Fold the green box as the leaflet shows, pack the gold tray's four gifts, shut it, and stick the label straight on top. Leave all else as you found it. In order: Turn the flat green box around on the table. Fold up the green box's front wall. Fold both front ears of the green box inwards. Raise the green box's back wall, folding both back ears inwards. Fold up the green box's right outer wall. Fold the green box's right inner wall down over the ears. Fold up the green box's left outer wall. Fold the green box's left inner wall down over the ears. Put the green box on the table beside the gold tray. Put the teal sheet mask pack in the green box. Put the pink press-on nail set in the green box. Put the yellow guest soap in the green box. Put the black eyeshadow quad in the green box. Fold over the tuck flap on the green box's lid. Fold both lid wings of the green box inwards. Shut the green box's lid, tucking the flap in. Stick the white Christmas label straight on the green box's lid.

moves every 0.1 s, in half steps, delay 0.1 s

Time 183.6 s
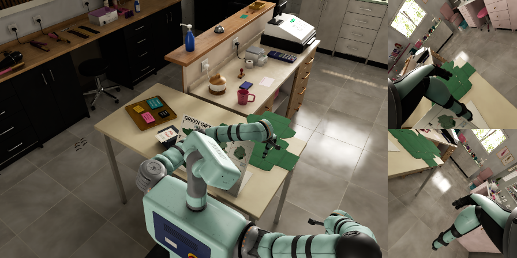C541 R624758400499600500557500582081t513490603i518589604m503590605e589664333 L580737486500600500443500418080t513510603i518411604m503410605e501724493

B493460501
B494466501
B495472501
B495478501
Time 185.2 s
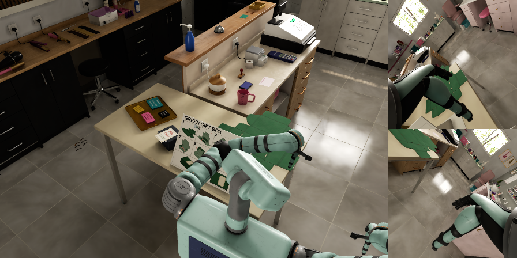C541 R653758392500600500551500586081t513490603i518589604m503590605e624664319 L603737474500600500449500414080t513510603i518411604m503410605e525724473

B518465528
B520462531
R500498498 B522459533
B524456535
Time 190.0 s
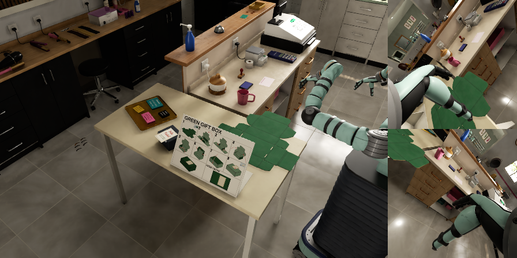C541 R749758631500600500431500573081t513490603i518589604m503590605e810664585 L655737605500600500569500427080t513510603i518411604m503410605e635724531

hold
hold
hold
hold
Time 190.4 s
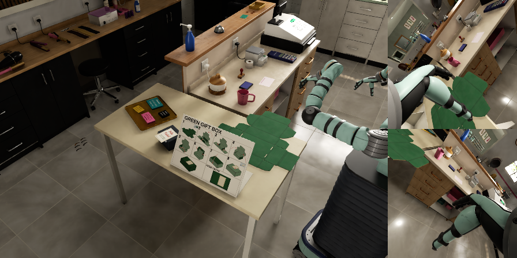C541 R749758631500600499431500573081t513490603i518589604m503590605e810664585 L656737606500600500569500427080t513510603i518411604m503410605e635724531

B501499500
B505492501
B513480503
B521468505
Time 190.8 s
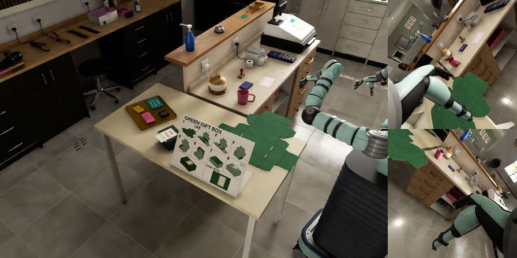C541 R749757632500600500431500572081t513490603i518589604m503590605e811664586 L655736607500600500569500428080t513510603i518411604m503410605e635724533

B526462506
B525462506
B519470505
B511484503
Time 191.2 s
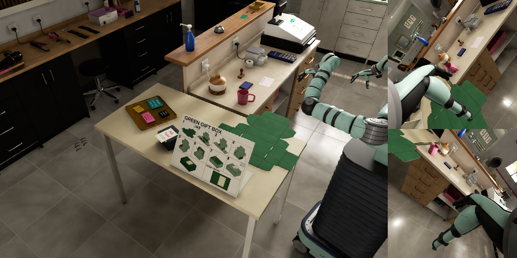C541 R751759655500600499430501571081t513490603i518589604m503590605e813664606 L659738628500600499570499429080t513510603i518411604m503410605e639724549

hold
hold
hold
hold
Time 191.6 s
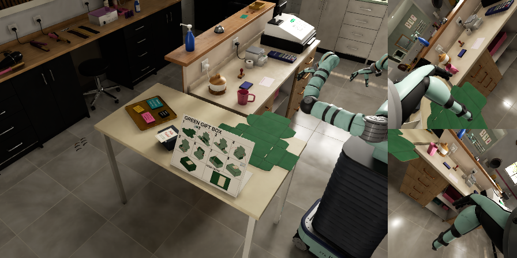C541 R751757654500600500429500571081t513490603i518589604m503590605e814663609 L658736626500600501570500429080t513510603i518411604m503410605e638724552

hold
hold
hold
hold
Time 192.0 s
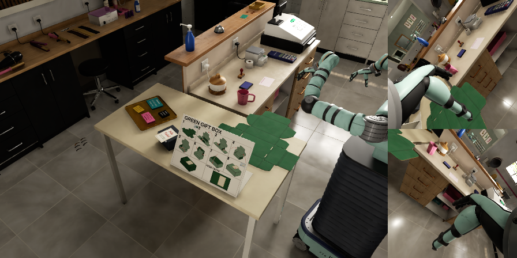C541 R751758657500600499430501571081t513490603i518589604m503590605e814664611 L659737629500600499570499429080t513510603i518411604m503410605e640724553

hold
hold
R500504500e497508506 L502504500e496492500
R502520504e495520505 L502520504e485480494
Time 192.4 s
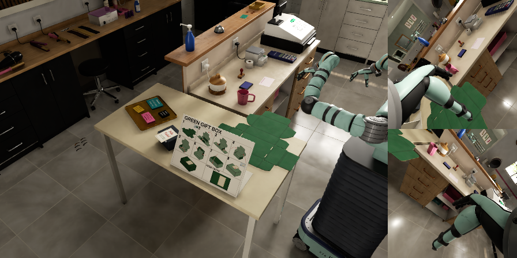C541 R751758655500600500429500571081t513490603i518589604m503590605e814664610 L658737627500600500570500429080t513510603i518411604m503410605e640724553

R500536502e494534503 L500534502e475482491
R498546498e497546506 L498546498e475490493
R499548494500500498500e503552508 L496548496500500498500e478496495
R499542494e502546504 L498540496e484500498
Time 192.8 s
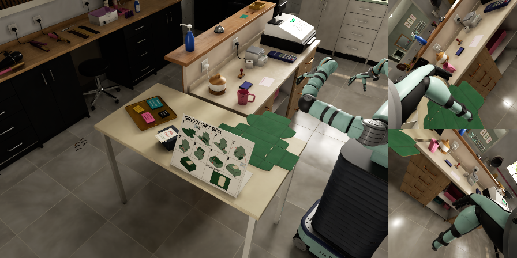C541 R751767656500600499429501571081t513490603i518589604m503590605e814671612 L658747628500600499570500429080t513510603i518411604m503410605e635721551

R500536496500500500500e492538499 L500534496e488502501
R502536496e490536497 L501534494e490500501
R500534496e493538495 L501530494e492494501
R500526498e475522487 L500520496e494488501
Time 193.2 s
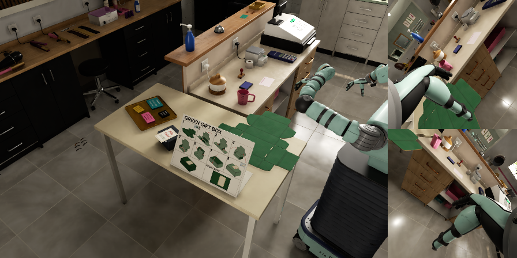C541 R751777656500600499430501571081t513490603i518589604m503590605e813683611 L658757628500600500570499429080t513510603i518411604m503410605e631721551

R500510498e475506489 L502502496e500478498
Re490500499 Le504480498
hold
R502498496498500500500 L503498494500500502500
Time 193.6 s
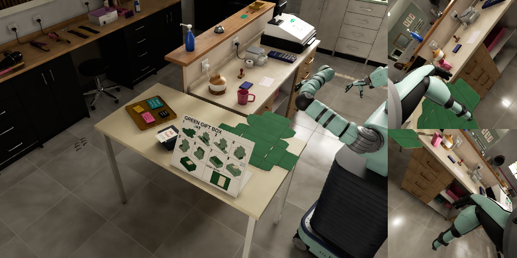C541 R751779656501600499430501571081t513490603i518589604m503590605e809683609 L658757628501600500570499429080t513510603i518411604m503410605e631717550

L500500496
L496502498t500498501i500502501m500503500
L485504494502500500500t500495501i500505501m500505500
L469506486504498502500t500496501m500505500
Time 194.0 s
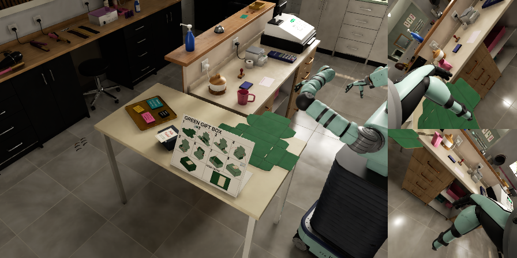C541 R751779656501600498430502571081t513490603i518589604m503590605e808682609 L658758628500600500570500429080t513509604i518412605m503412605e631717550

L448512478505498507500t500494500i500505500m500505500
L429518471507498509500t500494500i500505500m500505500
L415520468509498509500i500505500m500505500
L409522465509496509500t500495500i500505500m500505500
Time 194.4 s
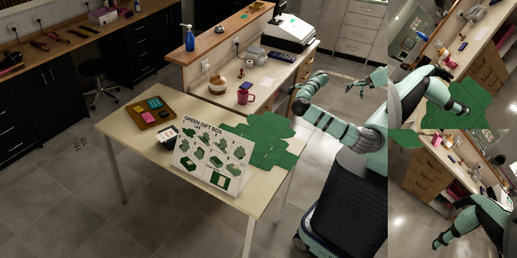C541 R751779656501600498430502571081t513490603i518589604m503590605e808682609 L645761623495600504571507430070t513502604i518420605m504419605e625720543

L407524465509496511500t500494500i500505500m500505500
L409524465509496511500t500494500i500505500m500505500
L409524465509496511500t500495500i500505500m500505500
L407524465509496511500t500495500i500505500m500505500
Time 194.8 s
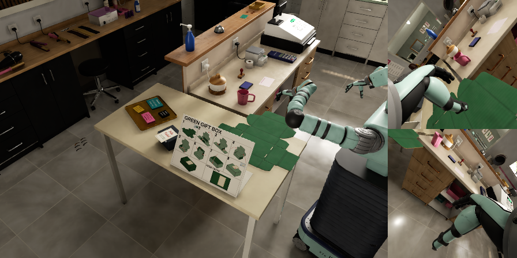C541 R751779656501600498430502571081t513490603i518589604m503590605e808682609 L625767616487599511572517433057t513495604i518426605m504425605e616727529

L407524465509496511500t500495500i500505500m500505500
L409524467511496511500t500495500i500505500m500505500
L409524467511498511500t500495500i500505500m500505500
L407524465509498511500t500496500i500505500m500505500
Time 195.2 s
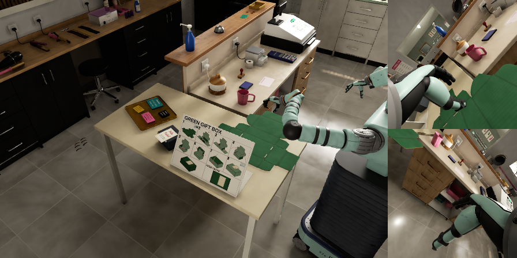C541 R751779656501600498430502571081t513490603i518589604m503590605e808682609 L604772610479596517572528436045t513490604i518432605m504431605e611734516

L407524465509496511500t500496500i500505500m500505500
L409524467511496511500t500496500i500505500m500505500
L409524467511496511500t500496500i500505500m500505500
L409524467509496511500t500496500i500505500m500505500
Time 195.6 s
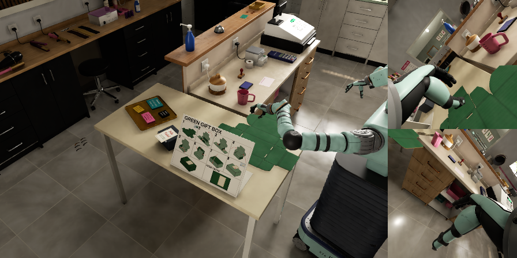C541 R751779656501600498430502571081t513490603i518589604m503590605e809682609 L583778603470593523571538440034t513485604i518438605m504437605e610739504

L409524467509496511500t500496500i500505500m500505500e499514476
L409524465511496511500t500496500i500505500m500505500e500516480
L409524465511496511500t500496500i500505500m500505500e502522486
L409524467511496511500t500496500i500505500m500505500
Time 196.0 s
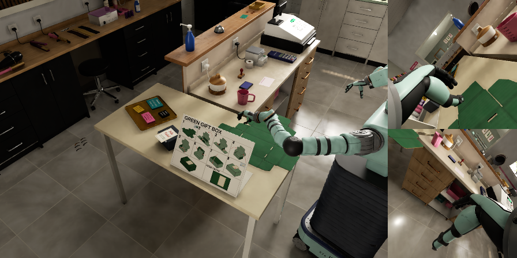C541 R751779656501600498430502571081t513490603i518589604m503590605e809683609 L562784596462588529569547445024t513480604i518444605m504443605e609743498

L411524467509496511500t500496500i500505500m500505500
L411522467509496511500t500495500i500505500m500505500
L415522470509496511500i500506500m500505500
L423522473509496511500t499495500i500506500m500505500
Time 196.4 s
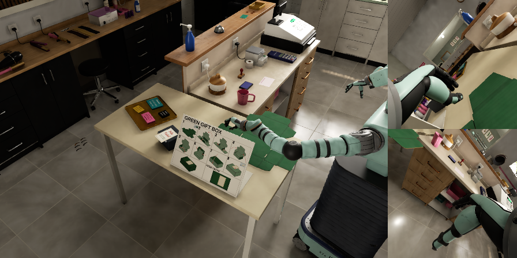C541 R751779656501600498430502571081t513490603i518589604m503590605e810683610 L542790589455583533566556450013t513475605i518451606m504449605e610749497

R502498498 L442516479507498509500t499495500i500506500m500505500
L465508488505498505500t500495500i500505500m500505500
L485500494t500495500m500505500
L498496498t500495500
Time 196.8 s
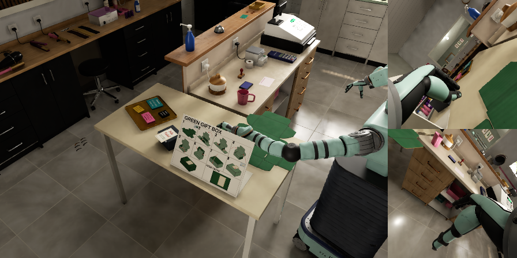C541 R751779656501600498430502571081t513490603i518589604m503590605e810683610 L530793585451579536564561454001t513470605i518457606m504456606e611755501

Lt500495500
Lt500497500i500501500
Lt501489496i499507497m500504498
Lt501496498i500502499m500501499
L502494500t501496498i500502499m500501499
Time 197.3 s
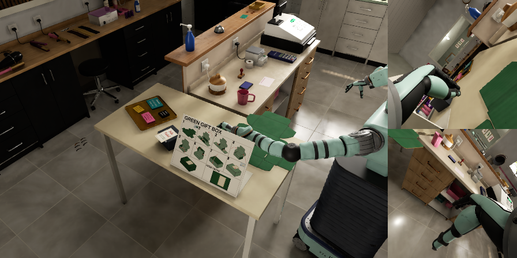C541 R751779656501600498430502571081t513490603i518589604m503590605e810683610 L530793585450579536564561454000t512466605i517459605m504459605e611756501

L504492500i500503499
hold
hold
hold
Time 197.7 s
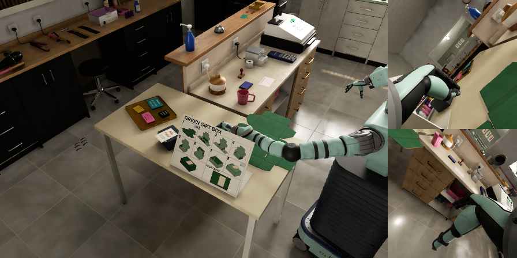C541 R751779656501600498430502571081t513490603i518589604m503590605e810683610 L531793585450579536564561454000t512466604i518458605m504459605e611755501

hold
R500500500
R496502504500500504500
R489504507499498506500
R485510510499498508500 L502496498
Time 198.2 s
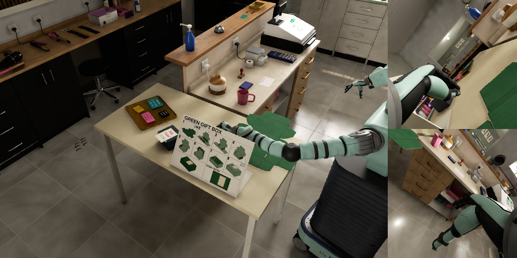C541 R750780656499600498429501571081t513490603i518589604m503590605e811684611 L530793585450579536564561454000t512466604i518458605m504459605e611755501

R476514513499498510500e529550542
R468518514497496512500e530562552
R458522515495496511500e525572559
R446526514495494511500e518582569
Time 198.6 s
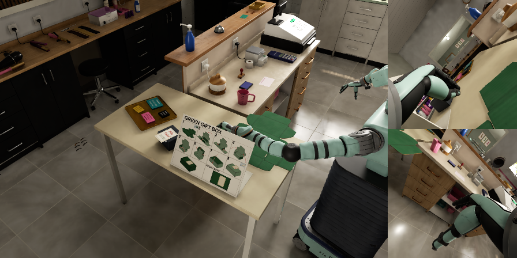C541 R743784659492600496428497569081t513490603i518589604m503590605e816694619 L530793585450579536564561454000t512466604i518458605m504459605e611756501

R434530510494492513500e507594573 Li500502499
R421530505494490513500e495602578
R404534495494488513500
R389534483495484511500
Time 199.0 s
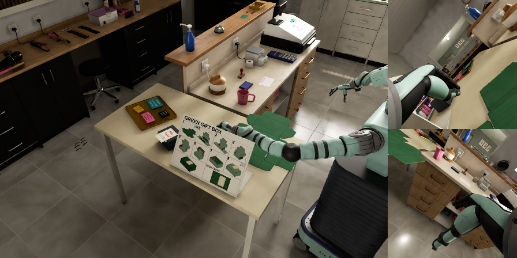C541 R727791661483598489424494564081t513490603i518589604m503590605e818714635 L531792585450579536564561454000t512466604i518458605m504459605e611756501

R379530470497480510500e429610576
R366524454497478508500e403602569
R356520437499476506500e382598561 Li499503499
R353514418502474504500e366590547
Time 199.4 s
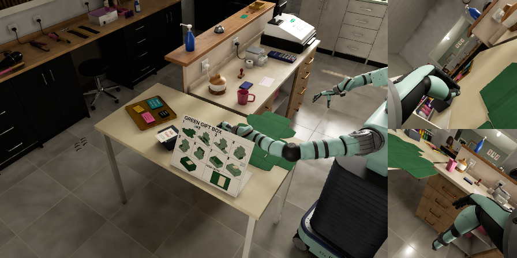C541 R699798653480596483415491552081t513490603i518589604m503590605e803737651 L531793585450579536564561454000t512466604i518458605m504459605e611755501

R354504404505474505500e352576529
R362498391508476503500
R371492382510480501500 Li500503499
R380486375512484503500
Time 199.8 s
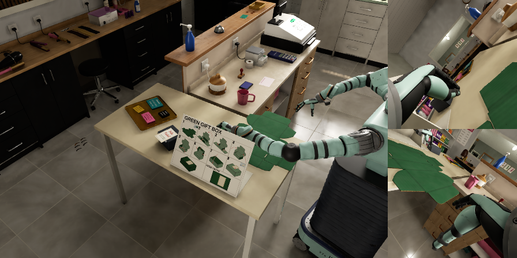C541 R667800631482597483407489534081t513490603i518589604m503590605e771754658 L530793585450579536564561454000t512466604i517458605m504459605e611755501

R392480370511486505500
R409476370513488506500
R423472370515490508500
R439472372513492510500
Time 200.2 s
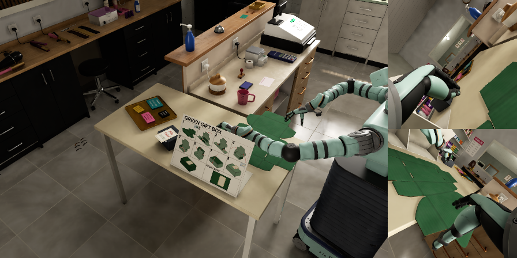C541 R644796603481598491404484523081t513490603i518589604m503590605e738760650 L530793585450579536564561454000t512466604i518458605m504459605e611755501

R452470379513494510500
R465472389513494510500
R477474403511494509500
R486476418509494509500
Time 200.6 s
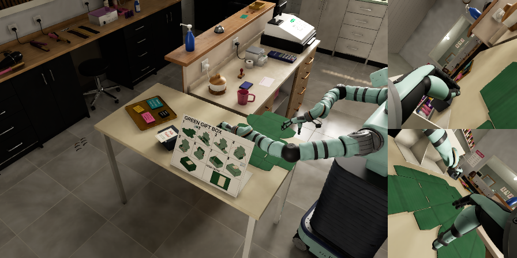C541 R634791578476597499404476516081t513490603i518589604m503590605e716760634 L530793585450579536564561454000t512466604i518458605m504459605e611755501

R492482435507496509500
R495486453505498507500
R500490470504498504500
hold
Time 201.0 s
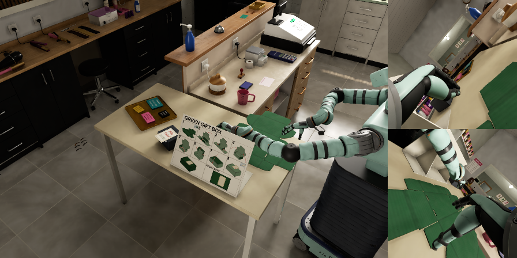C541 R631787565471596504405470512081t513490603i518589604m503590605e708759624 L530793585450579536564561454000t512466604i518458605m504459605e611755501

hold
hold
hold
Lt500497499
R504494498
